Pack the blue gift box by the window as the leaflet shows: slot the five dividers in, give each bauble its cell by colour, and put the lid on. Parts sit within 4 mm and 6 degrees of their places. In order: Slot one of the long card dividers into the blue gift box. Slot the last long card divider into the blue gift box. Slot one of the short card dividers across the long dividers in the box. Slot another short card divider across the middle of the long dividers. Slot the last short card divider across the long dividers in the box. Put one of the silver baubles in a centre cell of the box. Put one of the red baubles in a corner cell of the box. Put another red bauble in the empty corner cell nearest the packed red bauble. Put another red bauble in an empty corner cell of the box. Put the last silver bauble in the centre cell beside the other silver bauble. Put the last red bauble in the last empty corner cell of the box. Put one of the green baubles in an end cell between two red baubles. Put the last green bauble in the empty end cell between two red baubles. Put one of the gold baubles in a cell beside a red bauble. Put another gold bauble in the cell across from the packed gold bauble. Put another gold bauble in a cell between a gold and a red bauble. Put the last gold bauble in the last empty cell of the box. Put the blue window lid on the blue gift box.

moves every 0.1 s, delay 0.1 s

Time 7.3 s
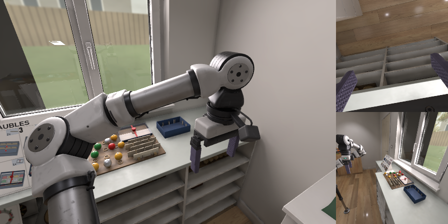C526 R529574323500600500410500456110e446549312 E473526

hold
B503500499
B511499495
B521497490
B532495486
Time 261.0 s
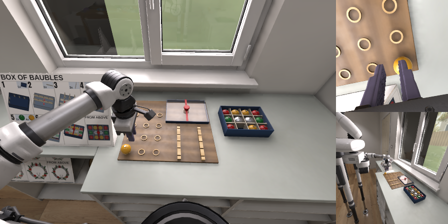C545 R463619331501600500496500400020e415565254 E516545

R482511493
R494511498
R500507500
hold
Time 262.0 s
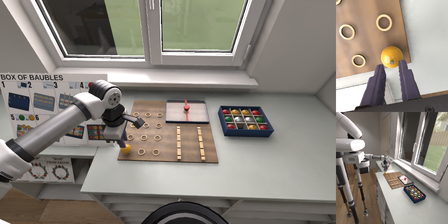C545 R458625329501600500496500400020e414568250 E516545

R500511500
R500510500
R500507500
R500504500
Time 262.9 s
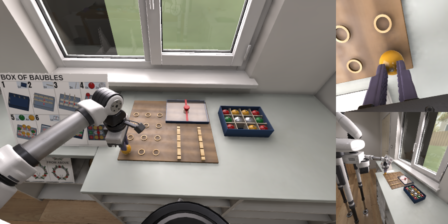C545 R458630329501600500496500400013e414570250 E516545

hold
R500502500500500500497
hold
R500501500
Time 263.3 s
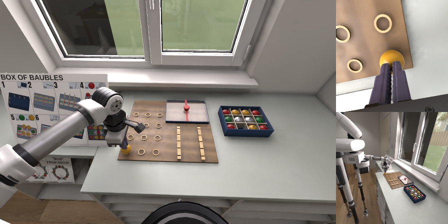C545 R458630329501600500496500400004e414570250 E516545

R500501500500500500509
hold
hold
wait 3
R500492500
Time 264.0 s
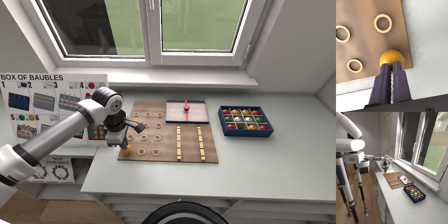C545 R458630329501600500496500400005e414570250 E516545

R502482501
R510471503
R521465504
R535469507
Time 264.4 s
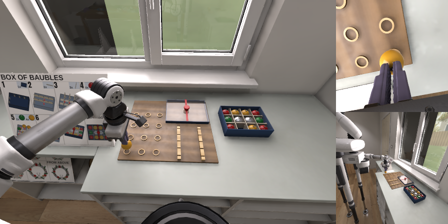C545 R462618330500600500496500400006e415564253 E516545

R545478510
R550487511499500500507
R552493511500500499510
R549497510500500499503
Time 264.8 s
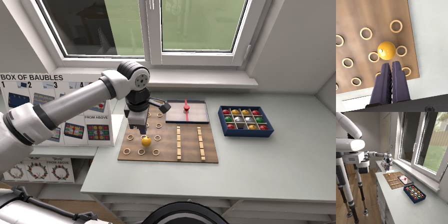C545 R483611335500600499496499400003e420557270 E516545

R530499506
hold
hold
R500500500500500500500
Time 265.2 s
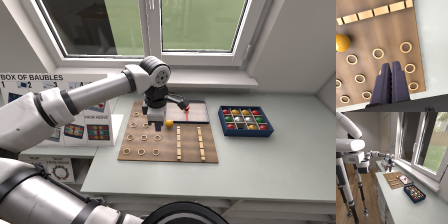C545 R491611336501600499496499400003e422556277 E516545

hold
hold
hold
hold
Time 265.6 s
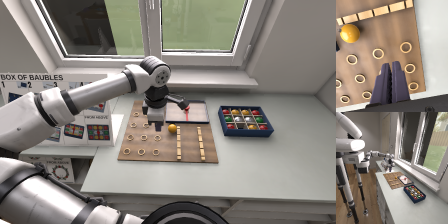C545 R491611336500600499496499400003e422555277 E516545

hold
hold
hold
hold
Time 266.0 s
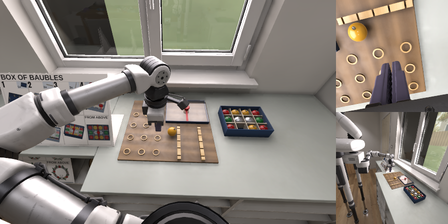C545 R491611336500600499496499400003e422556277 E516545

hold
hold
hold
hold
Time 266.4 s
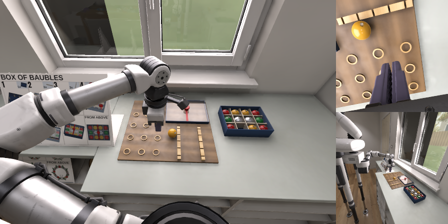C545 R491611336500600499496499400003e422556277 E516545

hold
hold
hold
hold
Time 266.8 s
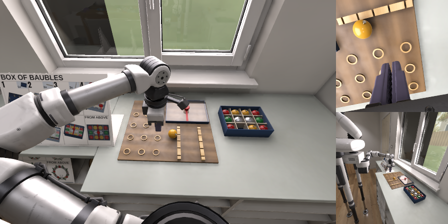C545 R491611336500600499496499400003e422556277 E516545

R505500504
R511501510500500500517
R518503517
R524506521
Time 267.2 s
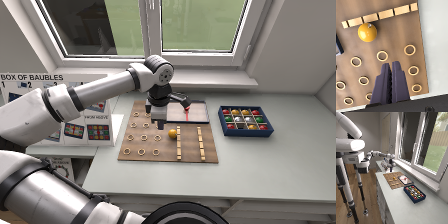C545 R495612340500600499496499400010e425555283 E516545

R525512521
R522519519
R514522513
R507521506
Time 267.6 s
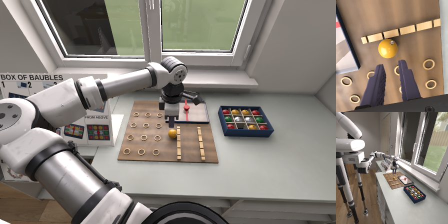C545 R504619348500600499496499400020e431557295 E516545

R502515502501500499500
R500510500
hold
R500501500
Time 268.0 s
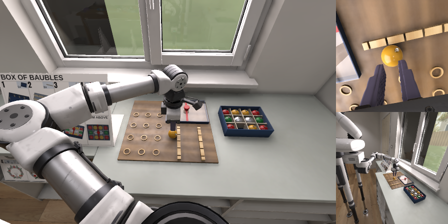C545 R505624348501600499496499400020e431560296 E516545

hold
hold
R501500499502501502500
R502500499504502504500
R503500498507503507500
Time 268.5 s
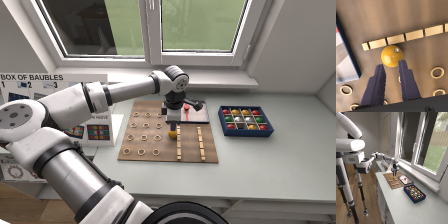C545 R505624348499600502495501400020e431559296 E516545

R503500496509504509500
R504501495510505511500
R504501496511505512500
R504501496511505512500e512492511
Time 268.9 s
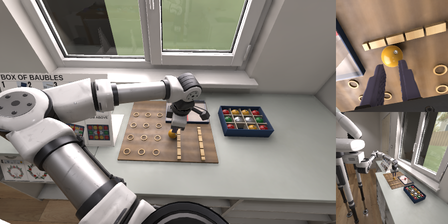C545 R507624346483597518486516402020e436551299 E516545

R504502496510505513500e512501516
R504503496510505513500e514499517
R504503496510505513500
R504503496509505513500
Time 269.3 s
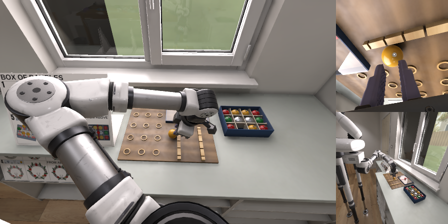C545 R508625345469589532476526406020e440551304 E516545

R504503496509505514500
R504503496509504513500
R503503497508503512500
R503503497507503510500
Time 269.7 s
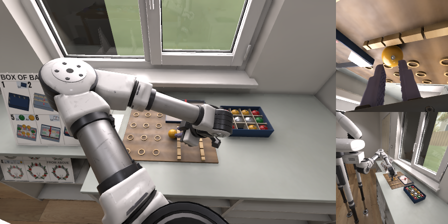C545 R510627343454575548463533413020e454546314 E516545

R502502498506503509500
R501501499504502506500
R501501499502501504500
hold
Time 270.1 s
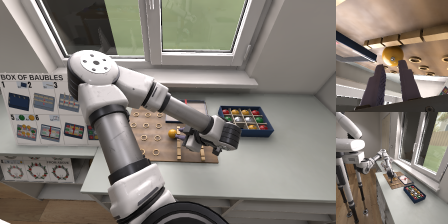C545 R510628342448567554457534416020e461545318 E516545

hold
hold
R498504502500500501495
R497507504501501503500
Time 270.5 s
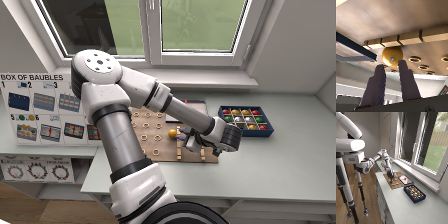C545 R510628343448566554457534417020e462546319 E516545

R496508505501501503500
R495507505
R495506504
R496505503
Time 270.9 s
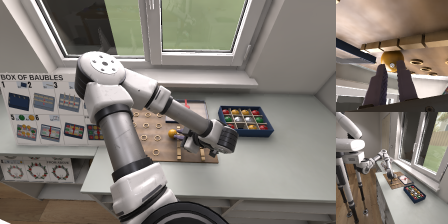C545 R508631345446564555455534417015e462547320 E516545

hold
R500500501
R500500500500500500492
R500500500
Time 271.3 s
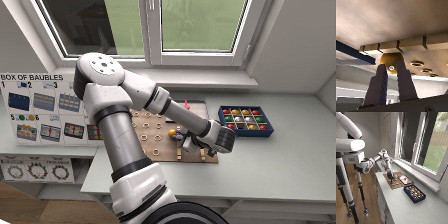C545 R507632345446564555455534417005e462547320 E516545

R500500500500500501497
hold
R500500500500500500507
hold
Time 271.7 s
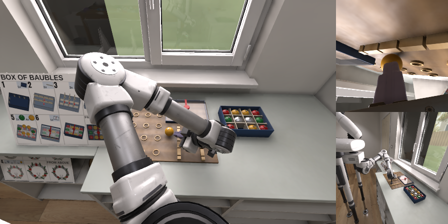C545 R507632345446564555455533417000e462547320 E516545

hold
hold
hold
hold
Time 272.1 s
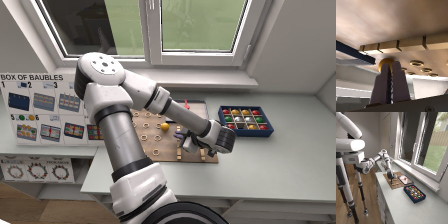C545 R507632345446564555455533417004e462547320 E516545

R500500500500500500516
hold
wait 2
R501499499
R505494495
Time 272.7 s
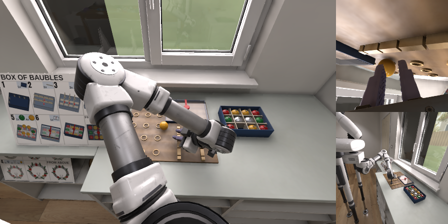C545 R507632345446564555455533417020e462547320 E516545

R508490492
R508491492
R506493494
hold
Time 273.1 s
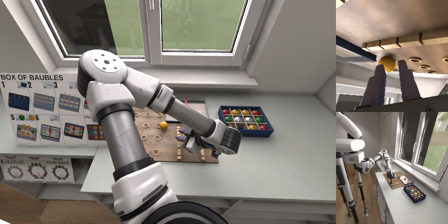C545 R510628342446564555455533417020e464546320 E516545

R501499499
hold
hold
R498500502498500498500
R496499505495500495500
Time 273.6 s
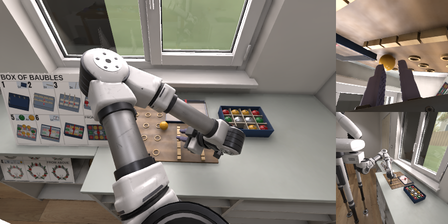C545 R511628342446564555455533417020e464545320 E516545

R492497508491500491500e468499479
R490495511489500489500e456510474
R489495512488500487500e453521473
R488496513487500487500e459520473
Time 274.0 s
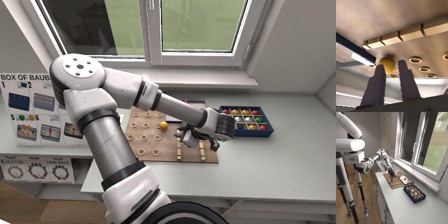C545 R508626345456578545459527413020e447549310 E516545

R487497513486500487500
R488497513486501486500
R488497514487501486500
R487498514487500487500
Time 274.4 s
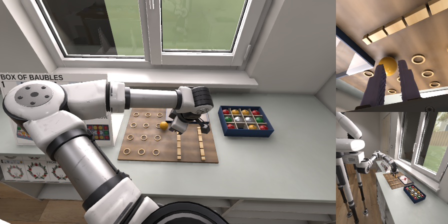C545 R503624351474593527463516408020e435556300 E516545

R488499513487500487500
R488499513487500488500
R489499511489500489500e495509496
R491500509491500491500e497506498
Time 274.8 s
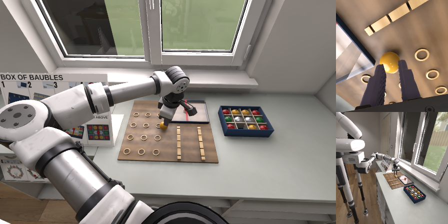C545 R498624357492599508465505406020e430562296 E516545

R494500506494500494500
R497500504496500497500
hold
hold
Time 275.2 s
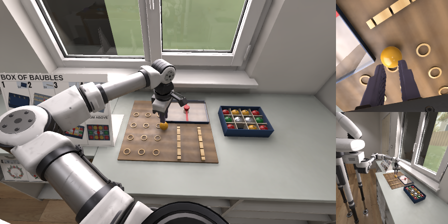C545 R495624359500600499465500406020e430564297 E516545

hold
R500501500500496499531
R499501501499492499500
R499501501498488498500
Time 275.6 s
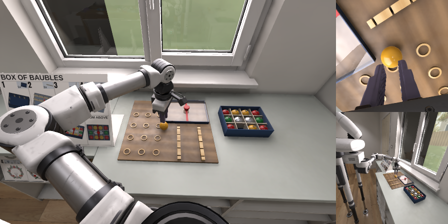C545 R495624359501600499469500405020e430564297 E516545

R499500501498485498500
R499501501497483498500
R499501501497482498500
R499501501496482498500
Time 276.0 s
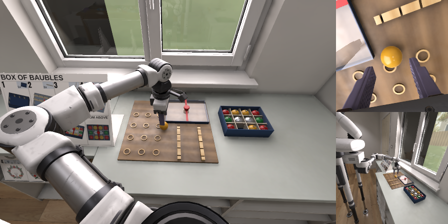C545 R495624360504600496492496400051e430564297 E516545

R499501501496481498500
R499501501496481499500
R499501500496482499500
R499501501496482499500
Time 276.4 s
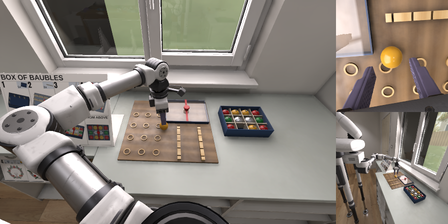C545 R495625360508599492520490402051e430564297 E516545

R499501501496482499500
R499501501496482499500
R499501501495482499500
R499501501495482500500
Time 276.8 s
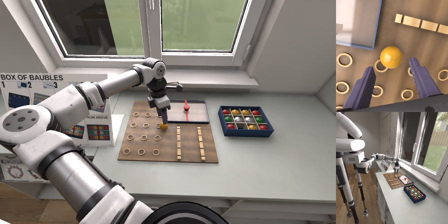C545 R494625361512599489542484411051e430564297 E516545

R500502501495482500500
R499502501495482500500
R499501501494482500500
R499501500494482500500
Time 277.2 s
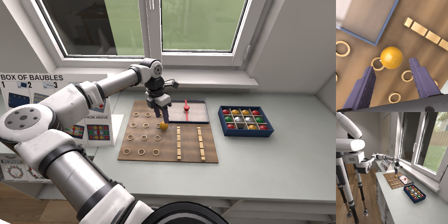C545 R494626361517597484567477430051e431563298 E516545

R499501500494482501500
R499501501494482501500
R500501501494482501500
R500501501494483501500
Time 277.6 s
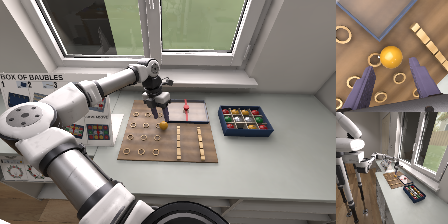C545 R493626362521596480584472453051e432562298 E516545

R500501500493483501500
R499501500493482501500
R499501501493482502500
R499502501493483502500
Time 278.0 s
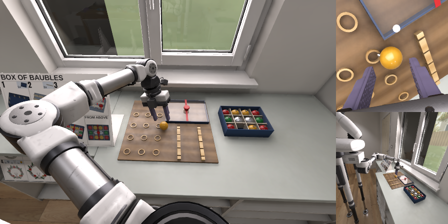C545 R493626362525594476593470480051e432562299 E516545

R500502500493483502500
R499501501493483502500
R499501501492483502500
R500501500492483503500
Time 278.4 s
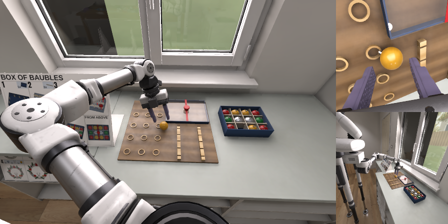C545 R493627362528592473596473508051e433561300 E516545

R500501500492484503500
R500501500492484503500
R499502501491483503500
R500501501491483503500
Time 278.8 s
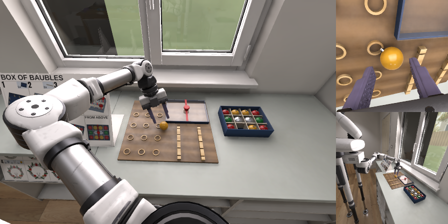C545 R493627362532590469591480535051e435560301 E516545

R500501500491484503500
R499501500492485504500
R500501500492485504500
R500501501492487503500
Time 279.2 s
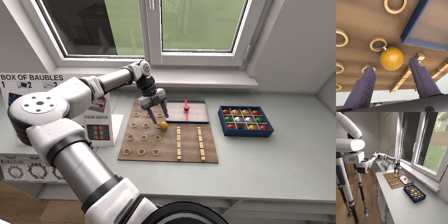C545 R493628362535587465581491558051e436559302 E516545

R500501501494490502500
R500501500496493502500
R500500500497495501500
hold
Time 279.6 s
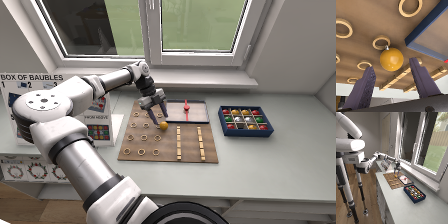C545 R493628363537585463573498569051e436559303 E516545

hold
hold
R501505498
R503511496
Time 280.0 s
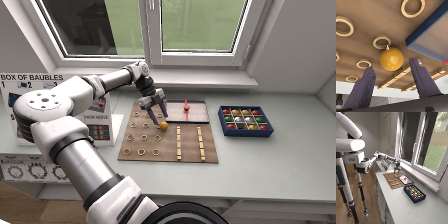C545 R493628363538585463571499570051e437559303 E516545

R505514494
R506514494
R505512495
R504508496
